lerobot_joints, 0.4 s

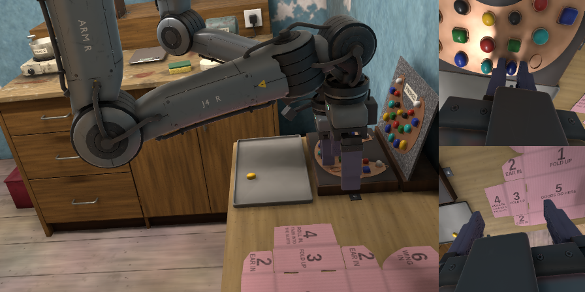R joints -10 4 -15 115 5 -104 10, 358 -173 201, 0 0 -100, 0 -100 0, 94. L joints -4 1 -23 85 1 -80 22, 366 106 48, 0 0 -100, 0 -100 0, 20. Torso joints 727. Base. Camera 247 -813 609, -13 87 -48, 99 7 -13
{"right_j1.pos": -9.8, "right_j2.pos": 4.0, "right_j3.pos": -14.8, "right_j4.pos": 114.8, "right_j5.pos": 5.1, "right_j6.pos": -104.3, "right_j7.pos": 10.3, "right_grip.pos": 100, "left_j1.pos": -4.3, "left_j2.pos": 1.5, "left_j3.pos": -22.9, "left_j4.pos": 84.7, "left_j5.pos": 0.8, "left_j6.pos": -80.2, "left_j7.pos": 22.0, "left_grip.pos": 21, "t1.pos": 726.9, "forward.pos": 0.0, "left.pos": 0.0, "turn_left.pos": 0.0}

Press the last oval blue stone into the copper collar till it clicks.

{"right_j1.pos": -9.8, "right_j2.pos": 4.0, "right_j3.pos": -14.8, "right_j4.pos": 114.8, "right_j5.pos": 5.1, "right_j6.pos": -104.3, "right_j7.pos": 10.3, "right_grip.pos": 100, "left_j1.pos": -4.5, "left_j2.pos": 1.6, "left_j3.pos": -22.9, "left_j4.pos": 85.8, "left_j5.pos": 0.8, "left_j6.pos": -81.1, "left_j7.pos": 22.0, "left_grip.pos": 31, "t1.pos": 726.9, "forward.pos": 0.0, "left.pos": 0.0, "turn_left.pos": 0.0}
